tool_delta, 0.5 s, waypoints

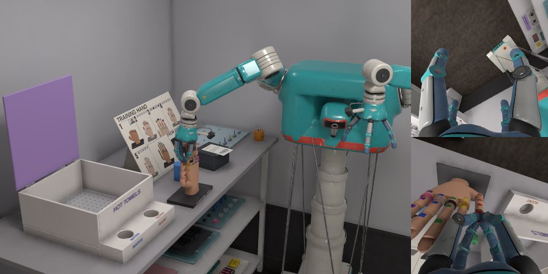R -77 739 1710, -13 99 2, -82 -10 -56, 4, tips 0 -9 123, 7 0 123, 0 8 123, -7 0 123. L 495 573 1452, 0 100 0, -93 0 36, 126, tips 0 73 123, 73 0 123, 0 -73 123, -73 0 123. Base. Camera 921, 0 36 93, 100 0 0

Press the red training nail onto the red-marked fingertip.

R500500502500500500496t501508496i493499496m502489494r509497495 L500501499 B500500501
